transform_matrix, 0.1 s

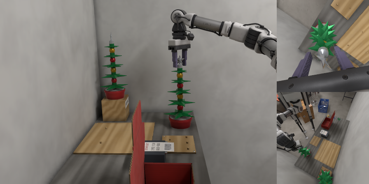R 827 -118 309, -1 0 -100, -1 100 0, 56. Base. Camera -64 919 512, 74 -63 -24, -66 -75 -4
matrix: -1.000 -0.013 -0.005 0.827 -0.013 1.000 -0.001 -0.118 0.005 -0.001 -1.000 0.309; gripper: 0.056
base: 0.000 0.000 0.000

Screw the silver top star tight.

matrix: -0.998 -0.070 -0.004 0.827 -0.070 0.998 -0.002 -0.118 0.005 -0.002 -1.000 0.309; gripper: 0.016
